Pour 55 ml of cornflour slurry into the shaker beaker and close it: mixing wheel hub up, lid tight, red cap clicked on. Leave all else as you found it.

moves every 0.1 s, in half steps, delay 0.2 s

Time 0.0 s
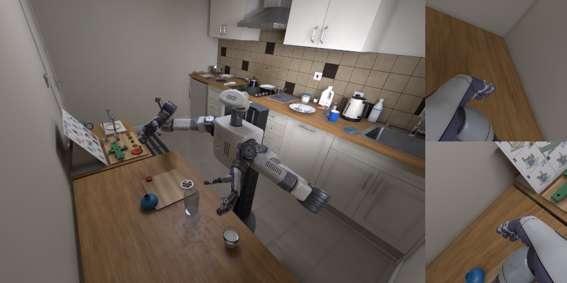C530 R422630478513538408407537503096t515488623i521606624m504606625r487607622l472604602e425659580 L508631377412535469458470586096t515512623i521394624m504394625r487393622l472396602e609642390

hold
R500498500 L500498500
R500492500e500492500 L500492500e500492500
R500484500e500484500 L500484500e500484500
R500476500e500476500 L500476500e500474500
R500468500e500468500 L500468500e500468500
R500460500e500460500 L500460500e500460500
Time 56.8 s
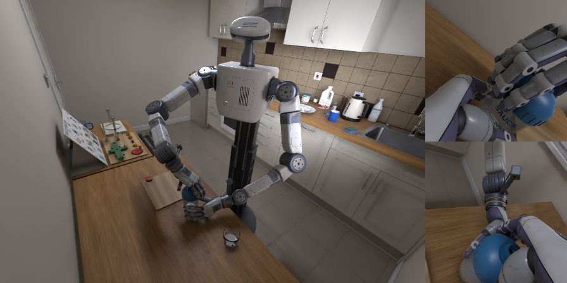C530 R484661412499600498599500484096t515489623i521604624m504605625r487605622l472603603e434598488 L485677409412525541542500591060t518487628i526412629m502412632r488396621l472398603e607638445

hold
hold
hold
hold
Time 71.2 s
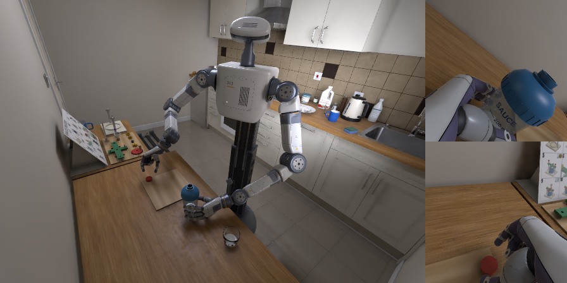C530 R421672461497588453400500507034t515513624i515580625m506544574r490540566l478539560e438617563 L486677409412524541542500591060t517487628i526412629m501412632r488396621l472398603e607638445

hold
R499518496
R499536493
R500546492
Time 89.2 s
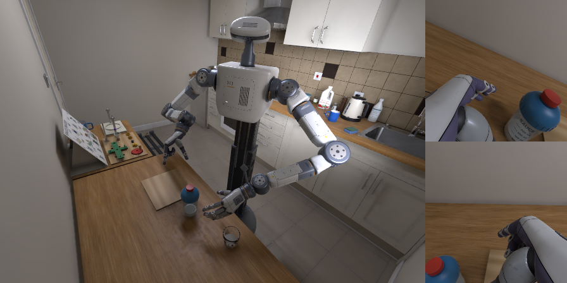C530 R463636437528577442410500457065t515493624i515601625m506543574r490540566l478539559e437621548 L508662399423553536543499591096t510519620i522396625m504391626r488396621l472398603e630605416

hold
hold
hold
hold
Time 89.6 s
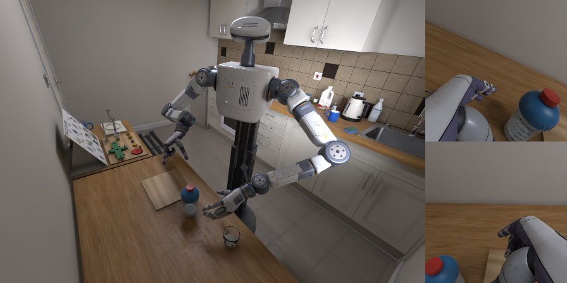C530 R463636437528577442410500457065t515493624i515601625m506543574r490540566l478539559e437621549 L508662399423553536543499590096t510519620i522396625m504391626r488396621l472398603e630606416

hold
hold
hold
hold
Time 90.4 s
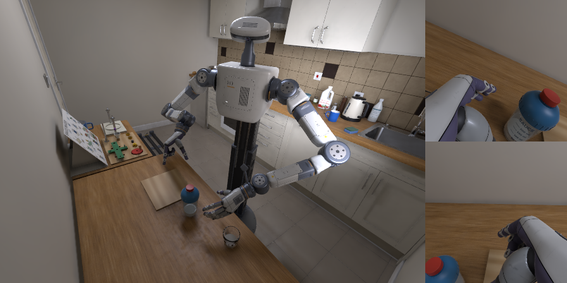C530 R463636437528577442410500457065t515493624i515601625m506543574r490540566l478539559e437621549 L508662399423553536543499590096t510519620i522396625m504391626r488396621l472398603e630606416

hold
hold
hold
hold
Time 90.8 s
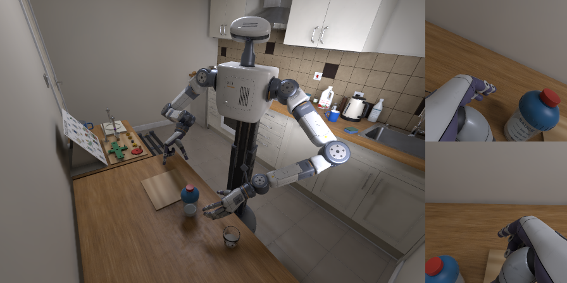C530 R463636437528577442410500457065t515493624i515601625m506543574r490540566l478539559e437621549 L508662399423553536543499590096t510519620i522396625m504391626r488396621l472398603e630606416

hold
hold
hold
hold
hold
hold
hold
hold
hold
hold
hold
hold
hold
hold
hold
hold
hold
hold
hold
hold
Lt500501500
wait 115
done
